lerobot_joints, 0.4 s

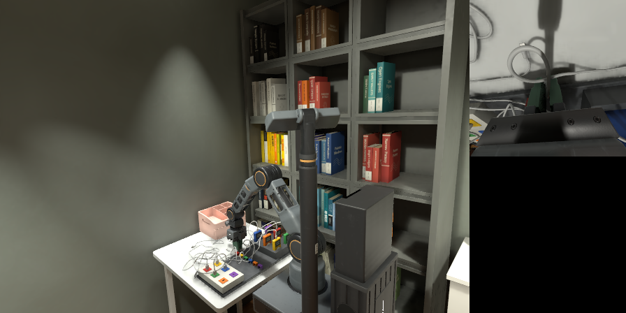R joints 3 32 108 0 40 -3, 499 -21 36, 0 0 -100, -1 -100 0, 10. Torso joints 400. Base. Camera -495 832 762, 74 -65 -18, -67 -74 -6
{"j1.pos": 2.8, "j2.pos": 32.2, "j3.pos": 108.0, "j4.pos": 0.2, "j5.pos": 40.1, "j6.pos": -2.7, "grip.pos": 11, "t1.pos": 399.9, "forward.pos": 0.0, "left.pos": 0.0, "turn_left.pos": 0.0}

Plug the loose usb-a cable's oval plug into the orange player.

{"j1.pos": 2.8, "j2.pos": 32.9, "j3.pos": 108.0, "j4.pos": 0.3, "j5.pos": 39.2, "j6.pos": -2.6, "grip.pos": 10, "t1.pos": 399.9, "forward.pos": 0.0, "left.pos": 0.0, "turn_left.pos": 0.0}
